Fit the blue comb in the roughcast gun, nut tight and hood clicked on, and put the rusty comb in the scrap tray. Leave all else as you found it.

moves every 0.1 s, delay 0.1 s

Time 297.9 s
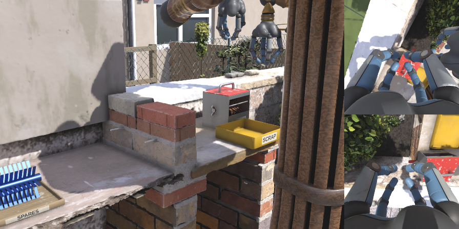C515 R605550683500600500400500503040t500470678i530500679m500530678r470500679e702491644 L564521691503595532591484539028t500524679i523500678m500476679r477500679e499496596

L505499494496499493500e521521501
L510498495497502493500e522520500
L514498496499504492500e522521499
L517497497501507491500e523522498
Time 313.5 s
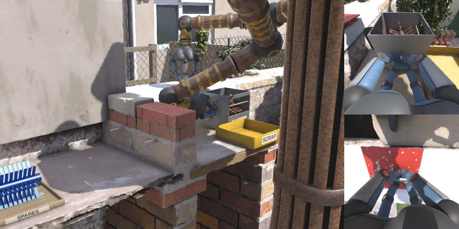C515 R512579699500600500400500503002t500490680i507501682m499511680r491500680e607498657 L540600641566535566567434468001t500512678i513499677m501490678r491500678e582523581

hold
R500498499
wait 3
R500499498t500516491i480499484m501477486r522500486 Lt500485491i481501488m499522485r521500485
Rt500504498i498499495m501495497r504500497
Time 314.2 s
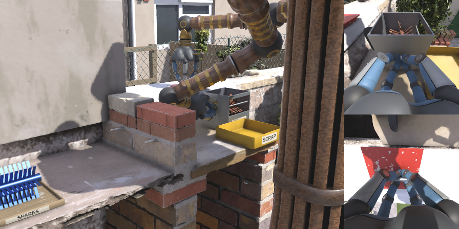C515 R512578699500600500400500503002t500490680i507501682m499511680r491500680e607498657 L540600641566535566567434468001t500512678i513499677m501491678r491500678e582523581

Rt500497499i505499497m501502499r497500499
Rt500491499i510500498m500508499r491500499
Rt500486499i513500499m500513499r487500499
Rt500484500i517500500m500517500r483500500
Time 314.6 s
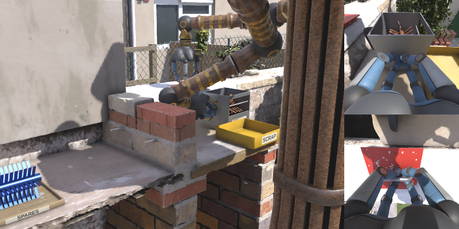C515 R512578699500600500400500503013t500483679i515500678m500516679r485500679e607498657 L540600641566535566567434467002t500512678i513499677m501490678r491500678e582523581

Rt500488500i515500500m500515500r485500500
Rt500493500m500508500
hold
hold
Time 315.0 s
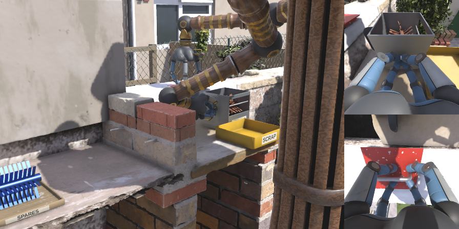C515 R512578699500600500400500503043t500469679i531500678m500531679r469500678e607498657 L540600641566535566567434467002t500512678i513499677m501490678r491500678e582523581

R500495498
R500486498
R503476498
R510469497499500501500
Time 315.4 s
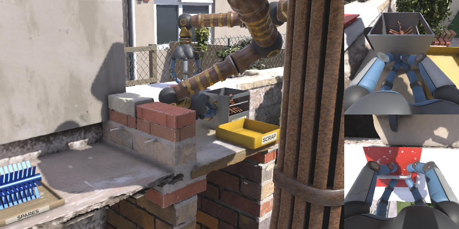C515 R512573699500600500400500503043t500468679i532500678m500531679r468500679e609496658 L540600641566535566567434467002t500512678i513499677m501490678r491500678e582523581

R521471494498500502500
R536482491496500503500e541498509
R547492489495499504500 L500500499t500491495i488501493m499514492r513500492
R551496489495499504500 L499502498t500498499i498500499m500502499r502500499
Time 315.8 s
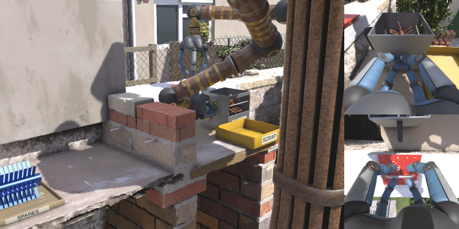C515 R524565696496600497400496503043t500468679i532500678m500531679r468500679e621494662 L540600641566535566567434467002t500512678i514499677m501490678r491500678e582523581

R551498488495500504500 L498503498t500501500i501500500m500499500r499500500
R551498487495500504500e555513495 Lt500501500i501500500m500498500r498500500
R551498488495499504500e554511492 Lt500505499i506500500m499491500r491500500
R551498488494499504500e551512489 Lt500506499i507500500m499489500r488499500
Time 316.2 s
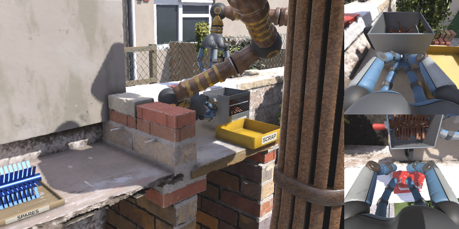C515 R547563691489599491401489502043t500468679i532500678m500531679r468500679e648500661 L539600641566534567567434467006t500515679i516500678m501489678r490501678e581523581

R550498488494499504500e548513486 Lt500506500i505500501m499490501r487499501
R549500490495499504500e545513484 Lt500503500i501500501m499495501r493500501
R547507493494499505500e541517481 Lr499500501
R541518499491499507500e533524479
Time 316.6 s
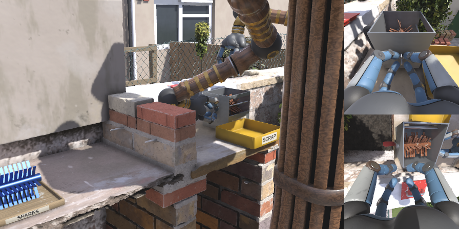C515 R569564688482597484402482502043t500468679i532500678m500531679r468500679e672505655 L539601641566535566567434467022t500521679i521500679m500479679r478500679e581523581

R536528506489500509500e523529479
R532536511488500511500e514531480
R529541513488500512500e506530482
R528542512488500511500
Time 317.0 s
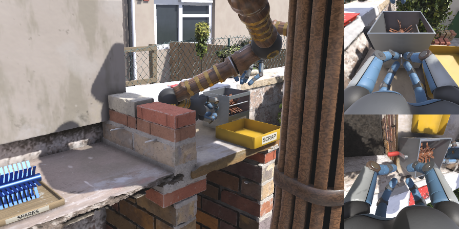C515 R584577691467589468406467506043t500468679i532500678m500531679r468500679e685518645 L539601641566535567567434467022t500521678i521500679m500479679r479500679e581524581

R524542510488500510500
R516543506488501508500
R506545500488501505500
R497547493486501502500e462512509
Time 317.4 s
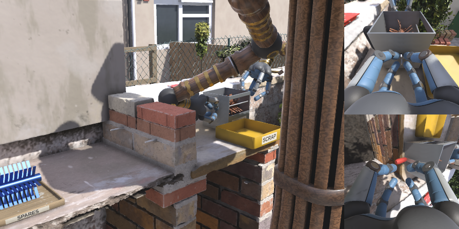C515 R593596694455575451412455514043t500468679i532500678m500531679r468500679e681529640 L539601641566535567567434468022t500521678i521500679m500479679r479500679e581523581

R491544490486501499500
R490534491490501499500
R493521494494501499500
R498509496
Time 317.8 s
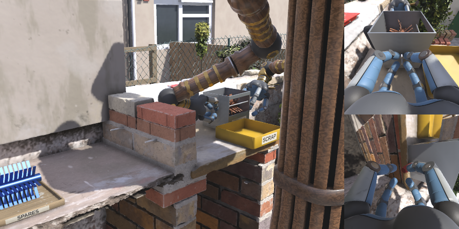C515 R589615691453563438412458524043t500468679i532500678m500531679r468500679e662535644 L539601641566535567567434468022t500521678i521500679m500479679r479500679e581523581

hold
hold
hold
R496499496t500501500 L500499499
